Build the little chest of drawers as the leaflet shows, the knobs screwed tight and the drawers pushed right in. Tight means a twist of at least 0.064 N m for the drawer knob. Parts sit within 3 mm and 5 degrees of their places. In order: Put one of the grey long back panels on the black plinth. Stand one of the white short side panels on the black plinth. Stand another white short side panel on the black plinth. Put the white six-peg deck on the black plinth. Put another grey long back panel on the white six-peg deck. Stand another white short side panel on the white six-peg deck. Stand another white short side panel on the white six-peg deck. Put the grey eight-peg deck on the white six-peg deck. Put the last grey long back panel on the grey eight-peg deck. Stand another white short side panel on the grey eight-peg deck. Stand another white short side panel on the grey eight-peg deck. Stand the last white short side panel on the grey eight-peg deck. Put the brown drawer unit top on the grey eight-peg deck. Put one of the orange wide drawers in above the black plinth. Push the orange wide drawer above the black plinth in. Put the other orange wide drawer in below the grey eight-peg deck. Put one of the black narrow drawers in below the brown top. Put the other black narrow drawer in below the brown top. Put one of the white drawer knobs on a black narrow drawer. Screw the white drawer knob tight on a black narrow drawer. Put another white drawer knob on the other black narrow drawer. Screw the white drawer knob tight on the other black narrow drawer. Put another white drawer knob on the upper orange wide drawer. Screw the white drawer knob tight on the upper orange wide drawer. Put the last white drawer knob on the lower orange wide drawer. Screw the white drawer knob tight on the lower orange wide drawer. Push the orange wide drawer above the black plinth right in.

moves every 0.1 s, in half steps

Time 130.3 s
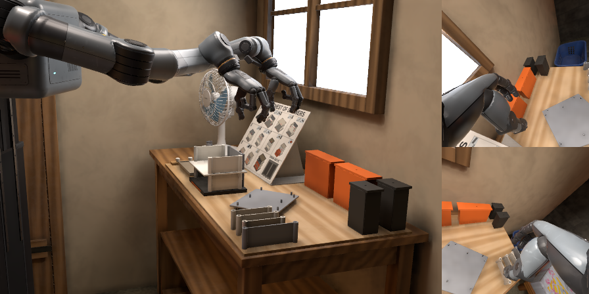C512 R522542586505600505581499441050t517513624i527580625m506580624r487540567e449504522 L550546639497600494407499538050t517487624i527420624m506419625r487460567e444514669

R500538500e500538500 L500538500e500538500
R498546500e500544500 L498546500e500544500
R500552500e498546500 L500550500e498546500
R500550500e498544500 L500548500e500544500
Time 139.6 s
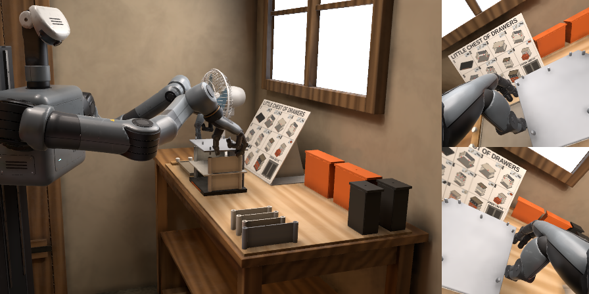C512 R506580635494598518598503519050t517514623i527580625m506580625r487540567e450551539 L488580690502599484410495457050t517487624i527420625m506420624r487460567e388580699

R490504510t504499501 L499504494
R492508510i500500499 L500508492
R492510508 L502510492t502500500
R492512508 L502512492i500501499
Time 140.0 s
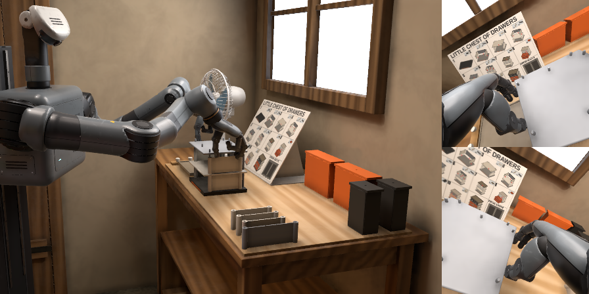C512 R506582635494598518598503519050t517513624i527580624m506580625r487540567e450553539 L487583690503599485410496457050t517487623i527420625m506420624r487460567e387580699

R492512508 L502512492
R494512509 L502510492
L502506492
hold
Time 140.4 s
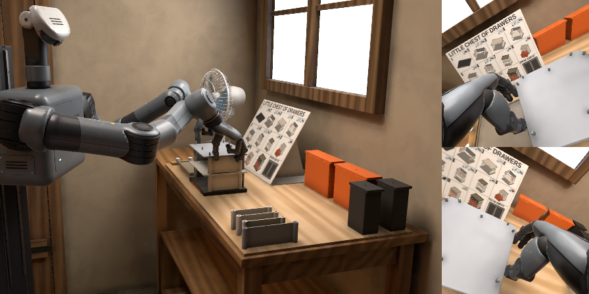C512 R506584636494598518598503519050t517514624i527580624m506580625r487540567e450554539 L487585690503599485410496457050t517487623i527420624m506420624r487460567e386581698

Ri500500501 Li500501501
hold
hold
R497496497 L498496502t501497500i500503500m500502500
R499490487 L494488511t500491501i499508500m500508501
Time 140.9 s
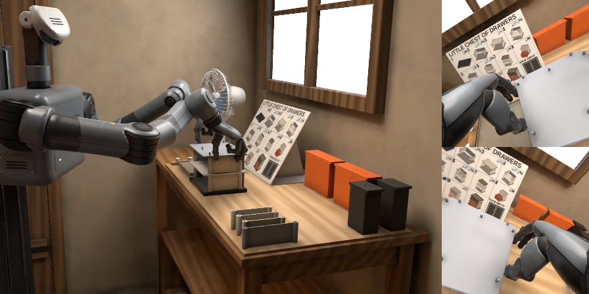C512 R506584635494598518598503519050t518514624i527580625m506580625r487540567e450554538 L487585691503599484410496457049t517486623i527420625m506421624r487460567e386581698

R500468484i500499500 L496466507t500488500i499512499m500511500
R500448480500502500500t500499500 L502446492500506498500t499489500i499512500m500512500
R494452454498504500500t497500500 L512454454500516498500t500496499i500503500m500502499
R486466423496504499500e507496432 L522474419502526498500t501487497i499507499m500506498r500500498
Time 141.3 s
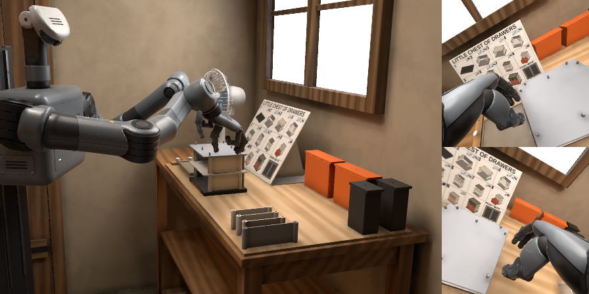C512 R506576631494598519598502519051t520513624i527580625m506580625r487540567e451552533 L487577690503599484408497460025t517475624i525433625m506433624r487460567e390578699

R484476404496504499500t497501500e502502415 L528484402503530497500t500498500i500502500m500503500r500500501
R484480396496504501500e496506413 L530488398503532497500t500502501i500501500m500499501r500500501
R480482395496504501500e490510414 L530490398503532497500t500494499i500505499m500503500r500500499
R480482397496504501500i500501500e485506417 L530492398501532496500t500500501i500500501m500501500r500500499
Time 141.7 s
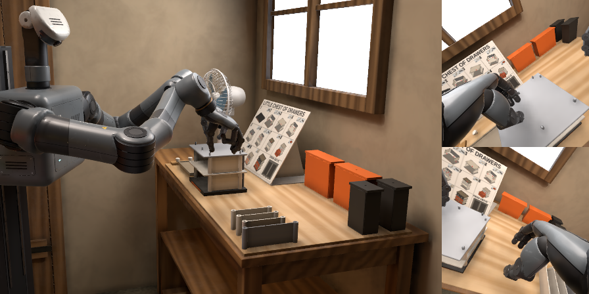C512 R502571611496599516599502516050t517514624i527579625m506580625r487540567e450553514 L494574669501599486402499482020t517471623i525435624m506434624r487460567e400575700

R480482397496506501500e480504416 L531490394501534494500t500495499i500502500m500503500
R480482397496506501500 L529490396501532494500t500504501i500498501m500499501r500500501
R480482395494504501500 L529490394501532496500
R480482397494504501500 L531490394501534496500i500498500
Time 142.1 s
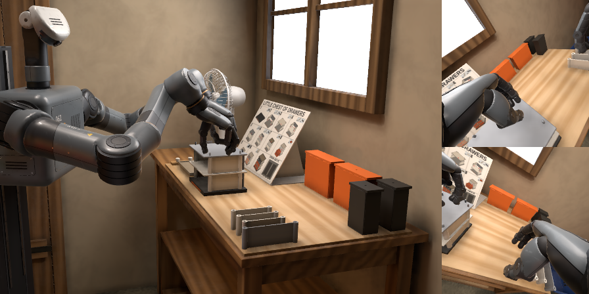C512 R498567589497599514599502512050t517514624i527580625m506580625r487540567e445554497 L500572646501599487400502506016t517469623i525437625m506436625r487460566e414571697

R480480397496506501500 L531490394501534494500
R480482397496506501500 L529492394501532496500
R478484397496504501500 L529498394501532496500
R478488397496504501500e444488428 L531504394501534494500
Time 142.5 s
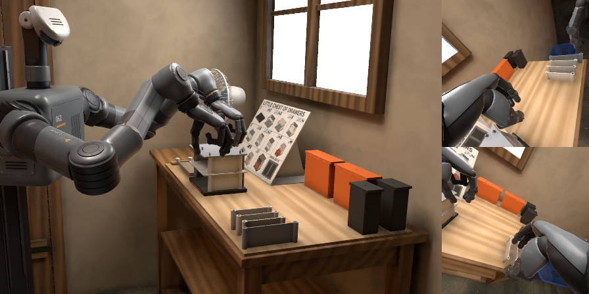C512 R493563567498599511600502508050t517514624i527580625m506580625r487540567e435555481 L507570623500599489405503531019t517471624i525435625m506435625r487460567e429569688

R478492395494506501500e436490429 L532512392501534494500
R480496397e429494433 L529518394501532496500
R480500397496504501500 L529524396501532496500
R478504397496506501500 L529530396499532494500
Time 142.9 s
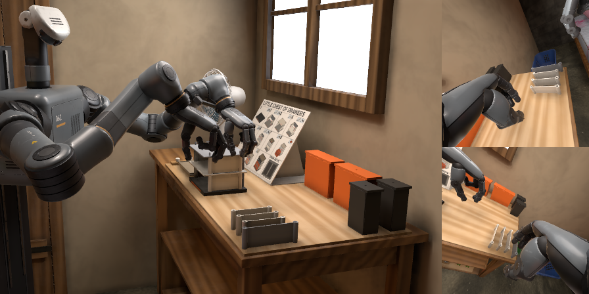C512 R488562541498600508600502504050t517514624i527580625m506580625r487540567e419553466 L515574598499600491417505556019t517471624i525435625m506435625r487460567e442569675

R477508399496506501500 L529530398499532494500
R477510399496504499500 L530532398501532496500
R479508399496504499500 L530532398501532496500
R480508397496506501500 L529532396501532494500
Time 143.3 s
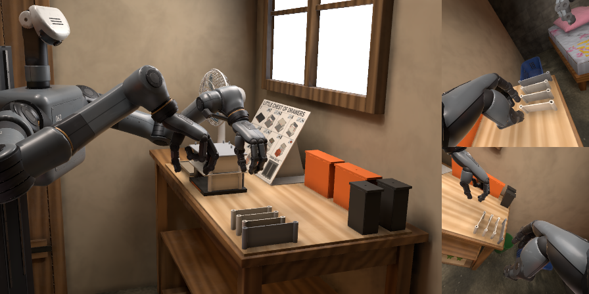C512 R483564519499600506600501500050t517514624i527580625m506580625r487540567e399551456 L522581576500600492434506574019t517471624i525435625m506435625r487460567e451568659

R478510397496506501500 L529530396501532494500
R477510399496504499500e423510489 L529530398501532496500
R477510399494504499500e431532495 L529532396501532496500
R480510397496506499500 L529532396501530494500
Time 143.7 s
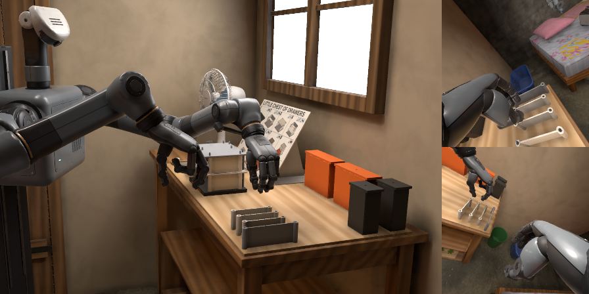C512 R478566497500600503600500497050t517514624i527580625m506580625r487540567e381553453 L528588554500600493454506589019t517471624i525435625m506435625r487460567e457563639

R480510397496506501500 L528532402499528494500
R479510401496506501500 L523534413501526496500e498448389
R483508420496504501500 L514538446501518496500e496460423
R488506444496504501500 L507536479e495490468
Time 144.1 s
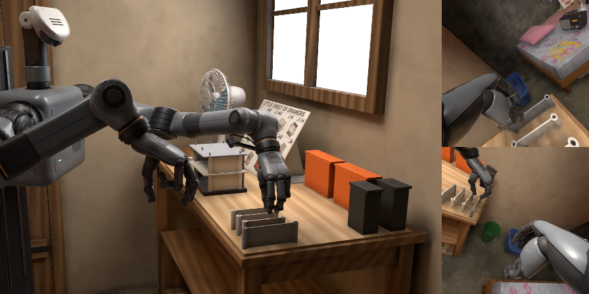C512 R474568476500600501600500493050t517514624i527580625m506580625r487540567e372561454 L532595536501600494471506596019t517471624i525435625m506435625r487460567e457554617

R495502474 L502526498
L502510502
R502500502500500500500
R500500500
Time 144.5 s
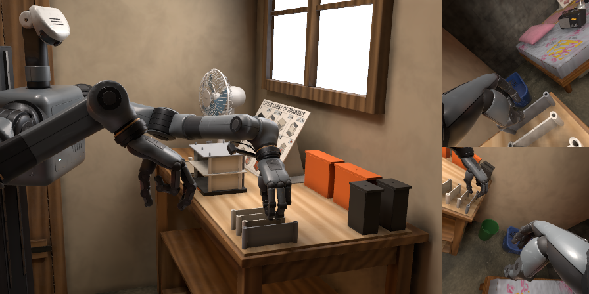C512 R473568473500600500600500492050t517514624i527580625m506580625r487540567e371562454 L533599536501600493472507596019t517471624i525435625m506435625r487460567e457554616

R498500500 L498500498
hold
hold
R500500500 L500500500
hold
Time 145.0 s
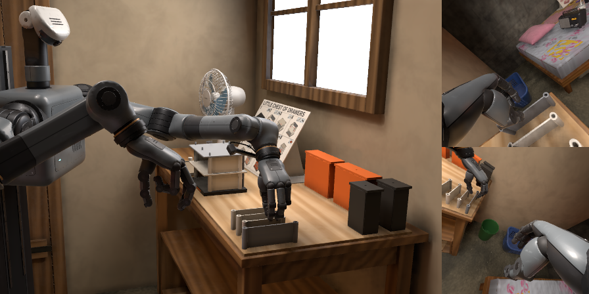C512 R473568473500600500600500492050t517514624i527580625m506580625r487540567e371562454 L532599536501600493472507596019t517471624i525435625m506435625r487460567e457555616

hold
hold
L500512500
L500526500
L500536502
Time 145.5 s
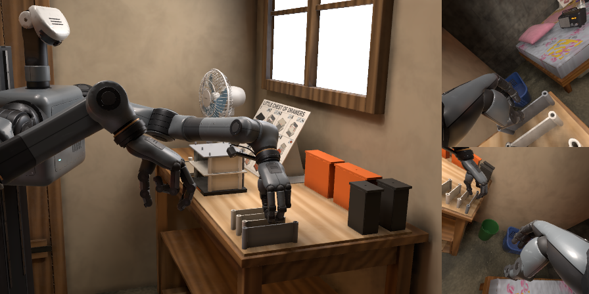C512 R473568473500600500600500492050t517514624i527580625m506580625r487540567e371562454 L532602536501600493472507596019t517471624i525435625m506435625r487460567e456555615

L500536500
L500534500500502500500
L500530500
L500518500
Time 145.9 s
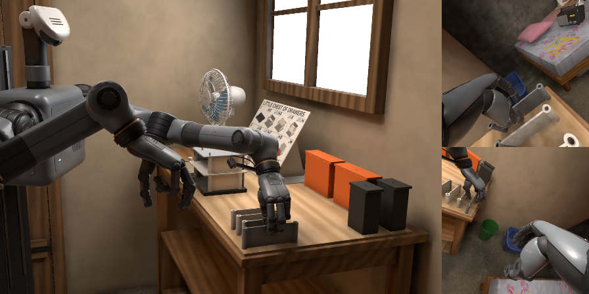C512 R473568473500600500600500492050t517514624i527580625m506580625r487540567e371562454 L532608536501600493472507596019t517471624i525435625m506435625r487460567e455558613

L498506500
hold
hold
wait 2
Lt500494500i500505500m500505500
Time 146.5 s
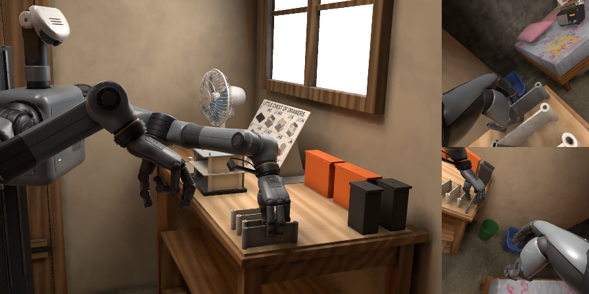C512 R473568473500600500600500492050t517514624i527580625m506580625r487540567e371562454 L532610536501600493472507596019t517471624i525435625m506435625r487460567e455558613

hold
Lt500494500i499506500m500506500
Lt500495500i499506500m500506500
Lt500495500i499506500m500506500
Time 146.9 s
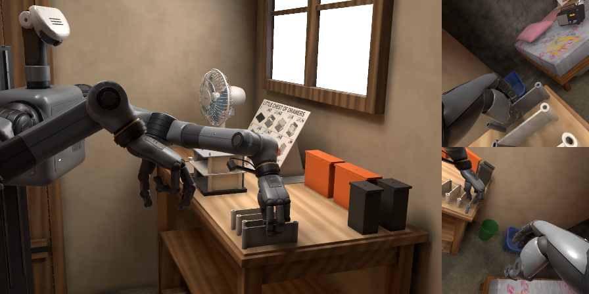C512 R473568473500600500600500492050t517514624i527580625m506580625r487540567e371562454 L532610536501600493472507596007t517465624i525441625m506441625r487460567e455558613

Lt500495500i499506500m500506500
L500486500i500505500
L500458500t501490496i500505497m500504497r500500499
L500430500t502480492i499509496m500508495r500500497
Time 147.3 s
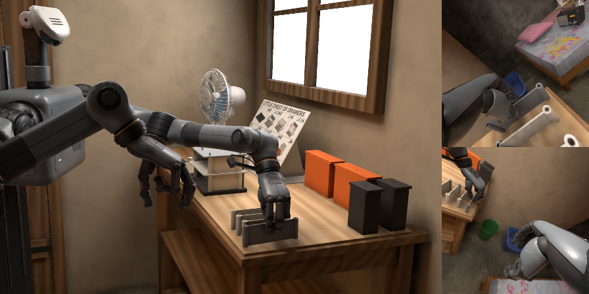C512 R473568473500600500600500492050t517514624i527580625m506580625r487540567e371562454 L532608536501600493472507596000t517463625i524446626m506446626r487460567e456557614

L500410502t503473488i499512494m500511493
L500396500t503476489i499513494r500500497
L500392502t503475489i499514494m500512494r500500497
L497394512500496500500r500500497e510454521
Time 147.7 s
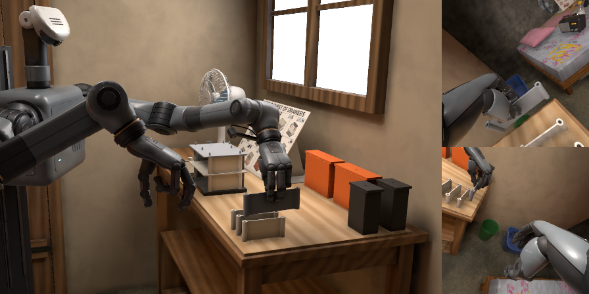C512 R473568473500600500600500492050t517514624i527580625m506580625r487540567e371562454 L533585536501600493472507596000t517460623i524446625m506447624r487460562e458549616

L496400530500488500500r500500497e513468544
L493418558500480502500e513488572
L488446583500472502500t504476489r500499497
L486474603500466500500
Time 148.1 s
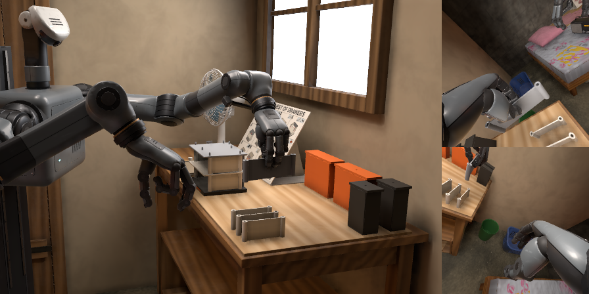C512 R473568472500600500600500492050t517514624i527580625m506580625r487540567e371562454 L531567547503600494459507591000t517460623i524446625m506447624r487459559e460546631

L484492609500464500500
L484500609500464502500r500499499
L485502607500464502500
L485502607502464502500
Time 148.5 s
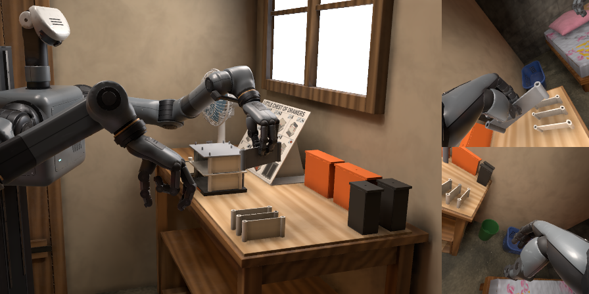C512 R473568473500600500600500492050t517514624i527580625m506580625r487540567e371562454 L528565571505600495435508576000t517460623i524446625m506447624r487458557e457553654

L484502609502464502500
L484502611500464502500
L484500609500464502500e456502578
L486500610502462500500
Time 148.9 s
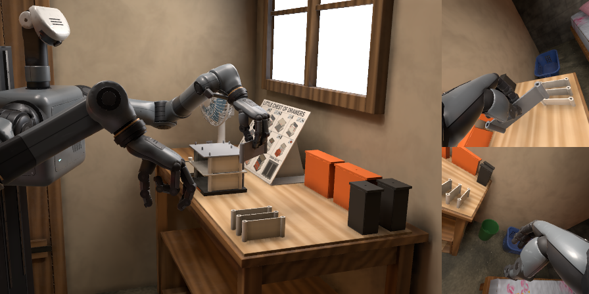C512 R473568473500600500600500492050t517514624i527580625m506580625r487540567e371562454 L525565591506600496419507558000t517460623i524446625m506447624r487458557e448555672

L486502610502462500500
L486502610502464502500
L486502610500464502500
L486502610500464502500
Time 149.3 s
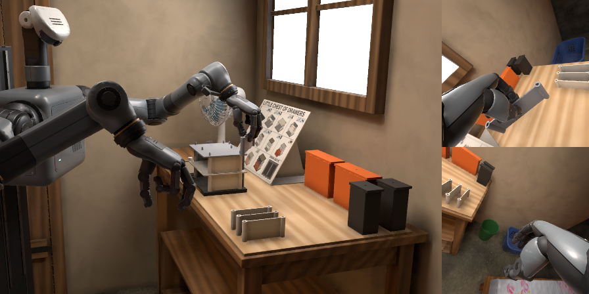C512 R473568473500600500600500492050t517514624i527580625m506580625r487540567e371562454 L521565618507600498405507530000t517460623i524446625m506447624r487458557e437555686

L484500609502462502500
L484500609502462500500
L486500610502464500500
L486500610502464500500
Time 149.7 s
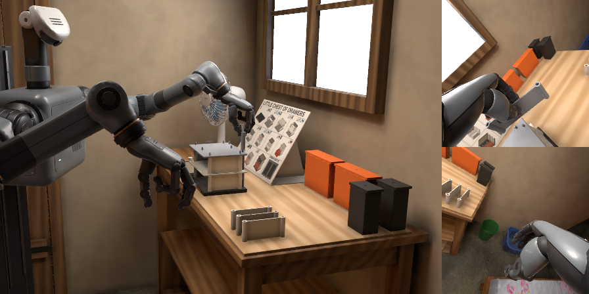C512 R473568473500600500600500492050t517514624i527580625m506580625r487540567e371562454 L518565642507600501400507503000t517460623i524446625m506447624r487458557e425552696

L484500609500462500500e441472534
L486500603500464500500e449470528
L487500597502466502500e452472522
L491512570502476502500e468484514
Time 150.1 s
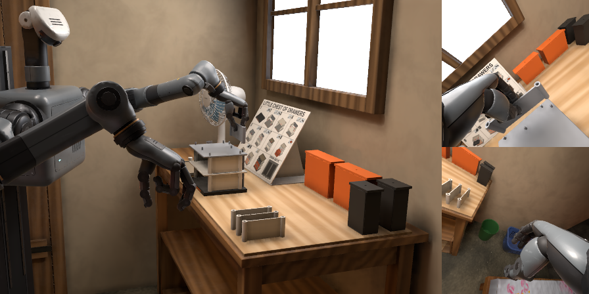C512 R473568473500600500600500492050t517514624i527580625m506580625r487540567e371562454 L514565665507600503403507476000t517460623i524446625m506447624r487458557e413546703

L495528534e482500506
L498532508e491512502
Le496506501
hold
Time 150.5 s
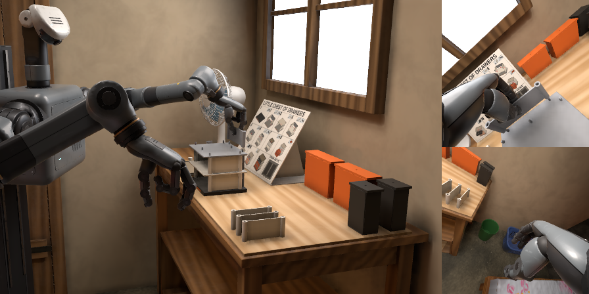C512 R473568473500600500600500492050t517514624i527580625m506580625r487540567e371562454 L514570669506600504404507472000t517460623i524446625m506447624r487458557e410547704

hold
L500500500500498500500
hold
L500500500500500500500
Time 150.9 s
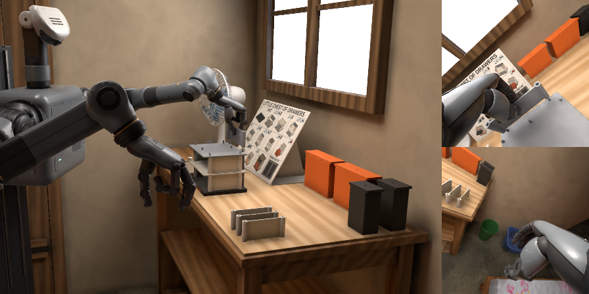C512 R473568473500600500600500492050t517514624i527580625m506580625r487540567e371562454 L514570669506600504404507471000t517460623i524446625m506447624r487458557e410547704

L498500500500502498500
L498502500498506498500
L498506500497506497500
L498512500
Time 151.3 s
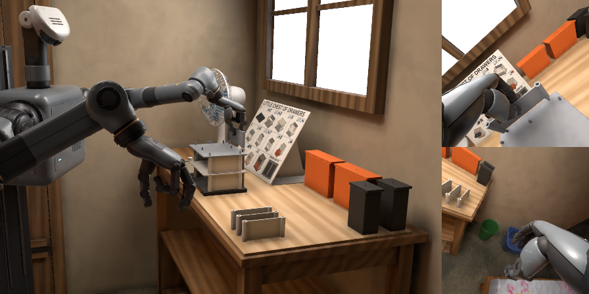C512 R473568473500600500600500492050t517514624i527580625m506580625r487540567e371562454 L513570669508600503404508474000t517460623i524446625m506447624r487458557e409547704

L500518500
L500522500
L500518500
hold
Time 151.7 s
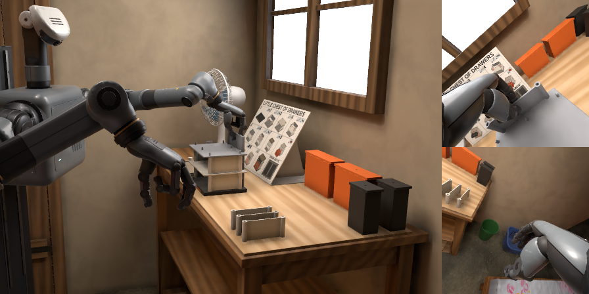C512 R473568473500600500600500492050t517514624i527580625m506580625r487540567e371562454 L513574669508600502404508475000t517460623i524446625m506447624r487458557e408548704

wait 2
Lt503482493i499511496m500509496
Lt501494498i500504499m500503499
Lt500501500i500499500m500499500
Lt500501500i500499500
Lt500501500i500498500m500498500
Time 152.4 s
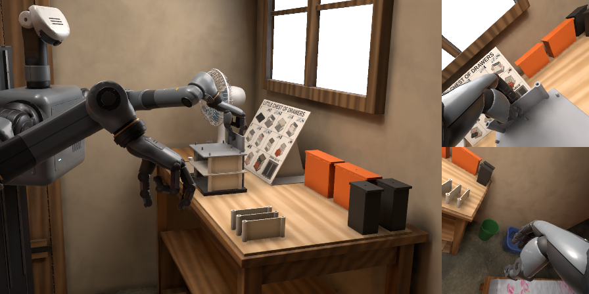C512 R473568473500600500600500492050t517514624i527580625m506580625r487540567e371562454 L513574669508600502404508475001t517462624i524444625m506445625r487458557e408548704

Lt500502500i500498500m500498500
Lt500505500i501494500m500494500r500501501
Lt500509500i501492500m500491500r500501505
Lt500507500r500501505
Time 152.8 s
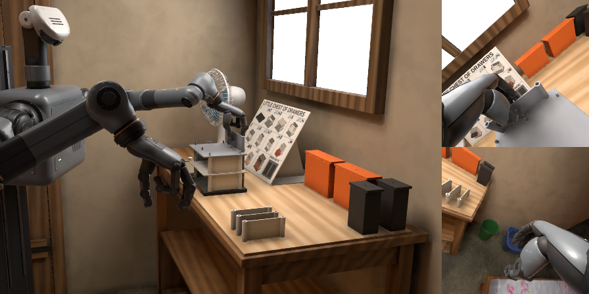C512 R473568473500600500600500492050t517514624i527580625m506580625r487540567e371562454 L513574669508600502404508475015t517469624i525437625m506438625r487459560e408548704

Lr500501506
Lr500501505
hold
Lr500500502
hold
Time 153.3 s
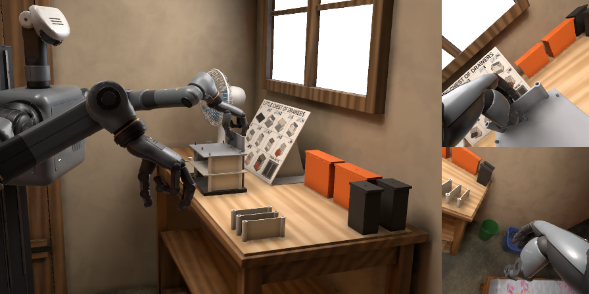C512 R473568473500600500600500492050t517514624i527580625m506580625r487540567e371562454 L513574669508600502404508475019t517471624i525435625m506435625r487460566e408548704

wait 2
L500494500
L500472500
L501452494500502500500
L503452466500514500500
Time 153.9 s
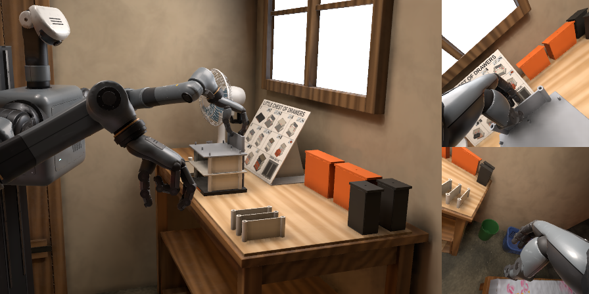C512 R473568473500600500600500492050t517514624i527580625m506580625r487540567e371562454 L513569668508600502404508475019t517471624i525435625m506435625r487460566e409547704

L506466436502526500500
L508484416502532500500
L510494406500536500500
L511500404498538500500
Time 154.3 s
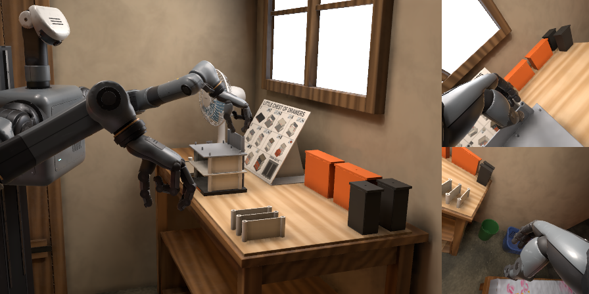C512 R473568473500600500600500492050t517514624i527580625m506580625r487540567e371562454 L515565652508600501400508497019t517471624i525435625m506435625r487460566e418549700

L511500404498538500500
L511498404500538500500
L509500404500538500500
L509504404500538500500e547510465
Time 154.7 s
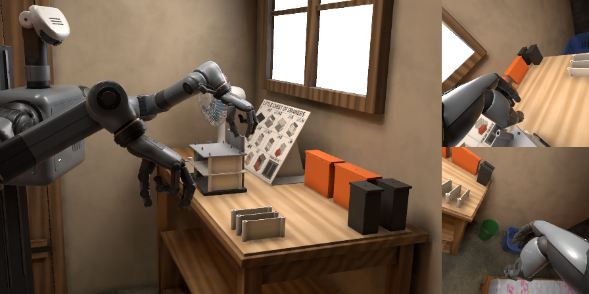C512 R473568473500600500600500492050t517514624i527580625m506580625r487540567e371562454 L518565631507600499404507526019t517471624i525435625m506435625r487460566e429553693

L511508404498538500500
L510512406498538500500
L511520404500538498500
L511530404500538498500
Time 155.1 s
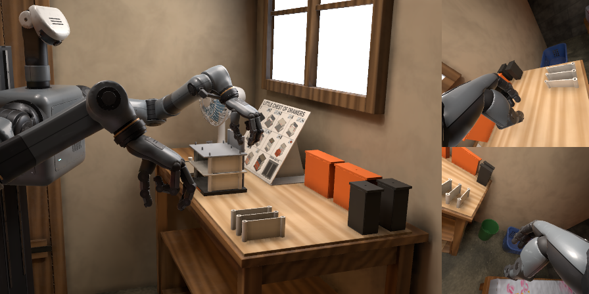C512 R473568473500600500600500492050t517514624i527580625m506580625r487540567e371562454 L520567612506600497413507549019t517471624i525435625m506435625r487460566e439556684

L511536404500538500500
L509542404498538500500
L508546406498536500500
L510548406500536500500
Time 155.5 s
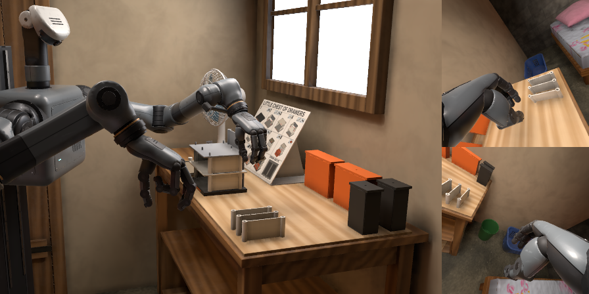C512 R473568473500600500600500492050t517514624i527580625m506580625r487540567e371562454 L522577588504600495433507574019t517471624i525435625m506435625r487460566e448560671

L511546404500538498500
L511548404500538498500
L510548406498536500500
L509546412498534500500
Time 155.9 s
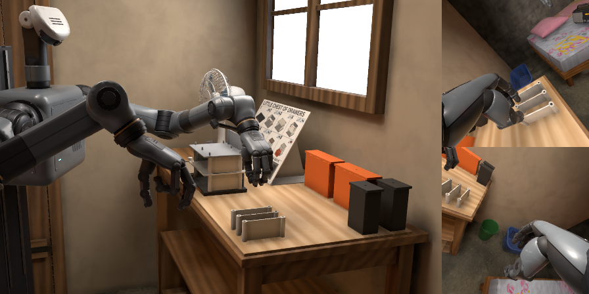C512 R473568473500600500600500492050t517514624i527580625m506580625r487540567e371562454 L525588567502600494457506590019t517471624i525435625m506435625r487460566e455562654

L508544424500530500500
L506544452500518500500
L504540482498506498500
L500526498498502498500
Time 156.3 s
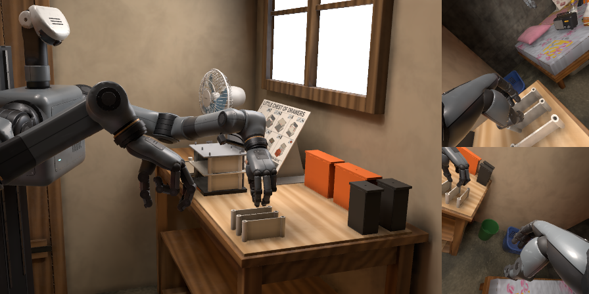C512 R473568472500600500600500492050t517514624i527580625m506580625r487540567e371562454 L526597556501600494472506596019t517471624i525435625m506435625r487460566e457563642

L499508504
hold
hold
hold
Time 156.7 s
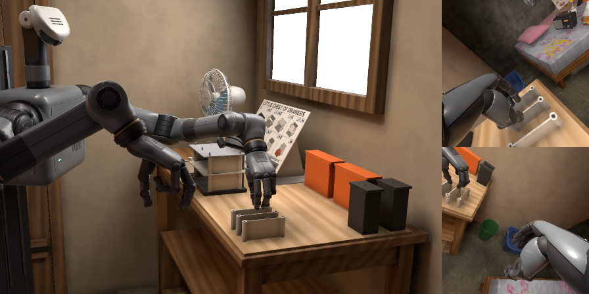C512 R473568472500600500600500492050t517514624i527580625m506580625r487540567e371562454 L526598556502600493472507596019t517471624i525435625m506435625r487460566e456564642

hold
hold
L502500502
hold
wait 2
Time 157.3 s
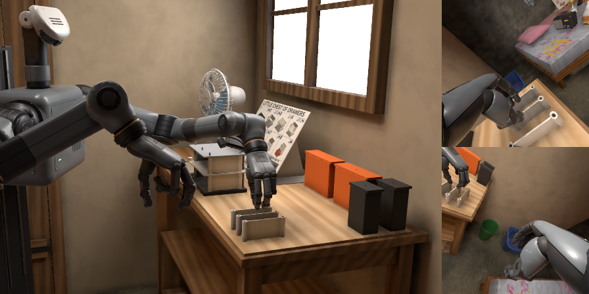C512 R473568473500600500600500492050t517514624i527580625m506580625r487540567e371562454 L526598556502600493472507596019t517471624i525435625m506435625r487460566e456564643

L498512500
L498526498
L498536498
L500536500e498508502
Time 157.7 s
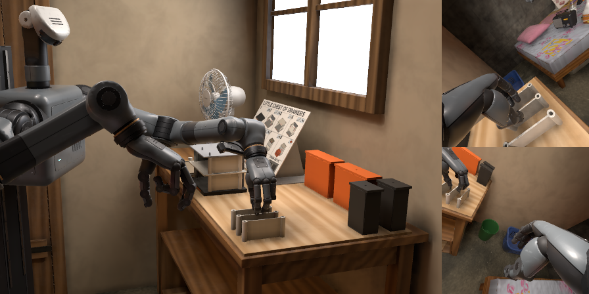C512 R473568473500600500600500492050t517514624i527580625m506580625r487540567e371562454 L526603556502600493472507596019t517471624i525435625m506435625r487460566e456566642

L500536500
L500530500
L498518500
hold
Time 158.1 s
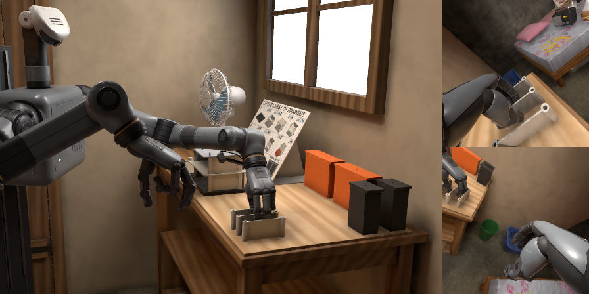C512 R473568473500600500600500492050t517514624i527580625m506580625r487540567e371562454 L526609556502600493472507596019t517471624i525435625m506435625r487460566e455567642

L500500500
hold
Lt500497500i500505500m500504500
Lt500495500i499507500m500506500
Lt500495500i499507499m500506499
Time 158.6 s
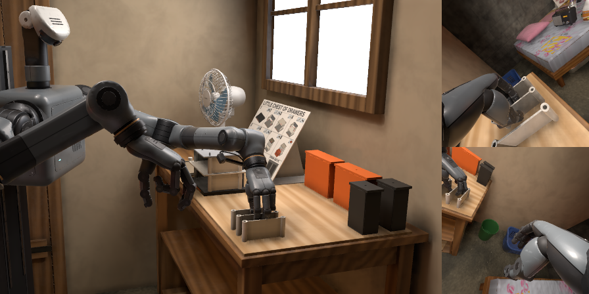C512 R473568473500600500600500492050t517514624i527580625m506580625r487540567e371562454 L526610556502600493472507596015t517469624i525438625m506437625r487460566e455567642

Lt500495500i499508499m500506499
Lt500496500i499506500m500505500
Lt500496500i500505500m500504500
Lt500495500m500505500
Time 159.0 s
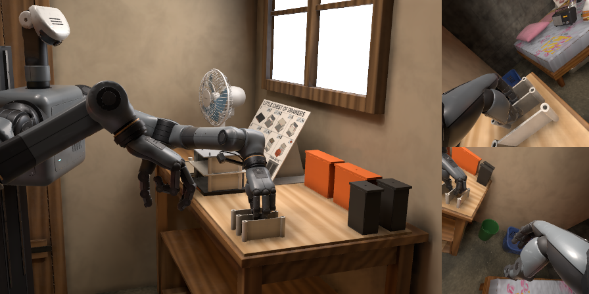C512 R473568473500600500600500492050t517514624i527580625m506580625r487540567e371562454 L526609556502600493472507596002t517464624i524446625m506445625r487460566e455567642

Lt501495498i500504498m500502499
Lt502486495i499509497m500505497r500500498
Lt503477490i499513494m500509494r500500497
L500496500t503476489i499514494m500510494r500500497
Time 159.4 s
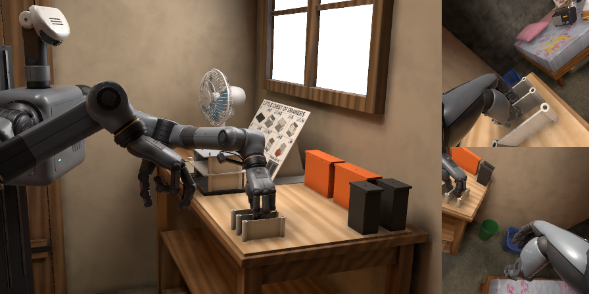C512 R473568473500600500600500492050t517514624i527580625m506580625r487540567e371562454 L526610556502600493472507596000t517462623i524447625m506447624r487460565e455567642

L500474500t503476490i499514494m500510495r500500497
L500446500r500500497
L500422502i499515494r500500497
L500408502r500500497
